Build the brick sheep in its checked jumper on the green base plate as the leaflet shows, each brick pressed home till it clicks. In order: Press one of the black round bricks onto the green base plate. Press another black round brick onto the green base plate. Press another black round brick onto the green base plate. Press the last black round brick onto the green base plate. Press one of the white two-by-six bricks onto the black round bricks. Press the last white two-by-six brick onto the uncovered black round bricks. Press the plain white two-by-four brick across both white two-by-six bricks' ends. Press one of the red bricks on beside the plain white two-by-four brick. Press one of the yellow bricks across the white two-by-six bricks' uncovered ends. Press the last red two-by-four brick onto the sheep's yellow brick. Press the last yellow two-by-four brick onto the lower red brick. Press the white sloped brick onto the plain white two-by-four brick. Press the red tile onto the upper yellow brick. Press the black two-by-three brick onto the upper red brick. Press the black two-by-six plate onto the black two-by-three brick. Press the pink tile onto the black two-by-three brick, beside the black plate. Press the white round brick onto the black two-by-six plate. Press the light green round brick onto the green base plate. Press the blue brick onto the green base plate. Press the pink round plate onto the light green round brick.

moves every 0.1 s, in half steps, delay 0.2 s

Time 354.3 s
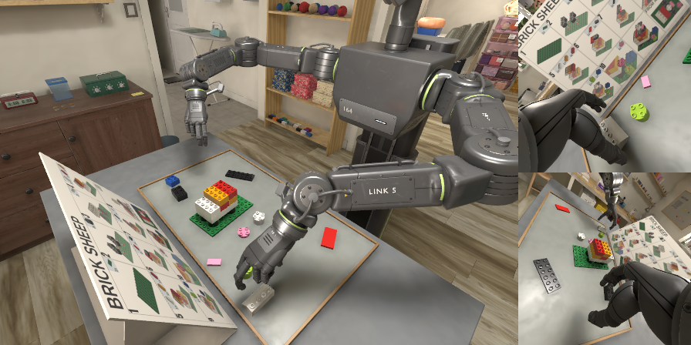C537 R455601429500600500511500401044t513511605i520568605m505568605r492534556l482533550e488554516 L500619322501600498583500556076t513505604i520417605m505417605r492466556l482468550e594562335

L503516477500478502500
hold
L503502495
hold
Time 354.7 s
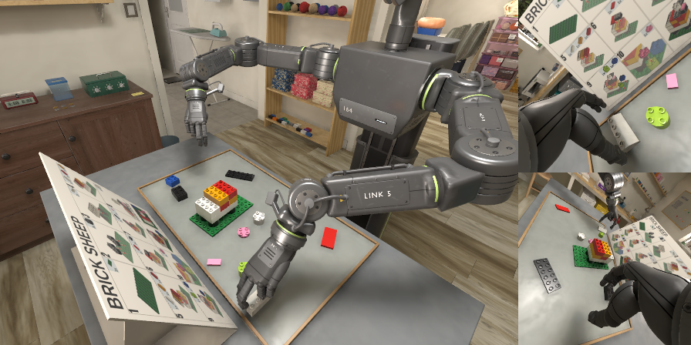C537 R455601429500600500511500401044t513511605i520568605m505568605r492534556l482533550e488554516 L500621317500600500572500570076t513505604i520417605m505417605r492466556l482468550e592563336

hold
L502506502
L502514500
L502524500
L502528500500502500500
